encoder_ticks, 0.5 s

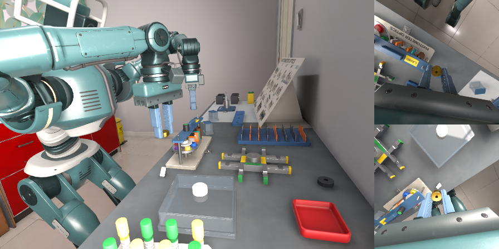R joints 112 44 -97 106 -72 93 -94, 429 -173 132, 0 1 -100, -41 -91 -1, 23. L joints 127 35 -116 107 -62 80 80, 417 137 125, 0 0 -100, -30 95 0, 24. Torso joints 249. Base. Camera 643 -619 290, -31 91 -29, 95 30 -8
3326,2546,946,3252,1228,3111,975,23,3497,2448,729,3268,1348,2953,2956,24,249,0,0,2048

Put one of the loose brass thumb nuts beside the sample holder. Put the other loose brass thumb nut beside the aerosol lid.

3333,2778,930,3312,1179,3158,900,0,3417,2550,706,3394,1217,2909,2702,0,250,0,0,2048
